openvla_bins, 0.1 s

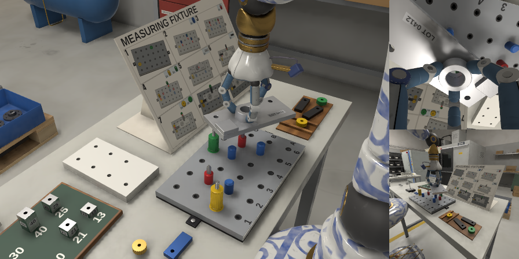R 113 -43 816, -1 80 59, -79 36 -50, 37, tips 0 -25 145, 24 13 146, -23 14 145. Base. Camera 593, -1 -80 -60

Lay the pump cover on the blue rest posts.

124 135 121 128 112 116 39 128 128 128 128 128 128 128 128 128 128 128 128
